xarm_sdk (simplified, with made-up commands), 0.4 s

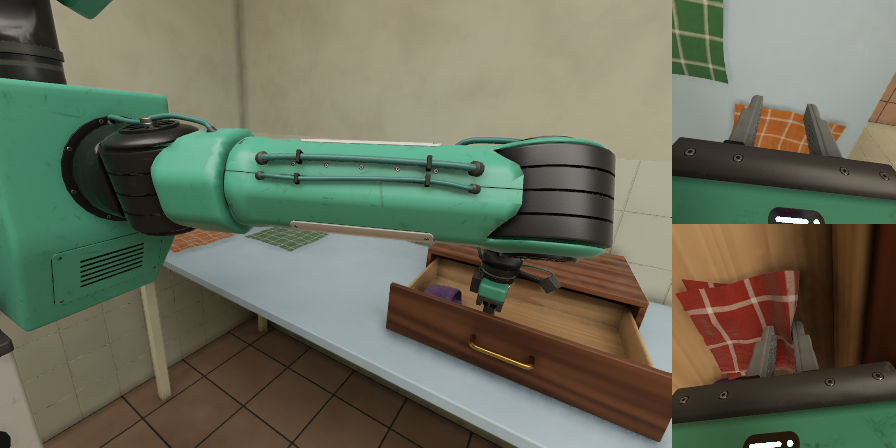R 525 -621 54, 0 2 -100, -100 9 0, 18. L 615 263 162, 1 -1 -100, -100 7 -1, 45. Base. Camera -153 -611 462, 83 46 -31, 50 -87 4
right.set_servo_cartesian([524.9, -620.6, 53.7, -179.8, 0.9, -95.2])
right.set_gripper_position(141)
left.set_servo_cartesian([615.3, 263.3, 161.8, -179.5, -0.3, -94.2])
left.set_gripper_position(346)
base.move(0.0, 0.0, 0.0)

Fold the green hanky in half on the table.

right.set_servo_cartesian([518.5, -619.7, 62.8, -179.8, 0.8, -95.2])
right.set_gripper_position(221)
left.set_servo_cartesian([615.5, 263.5, 161.5, -179.5, -0.4, -94.2])
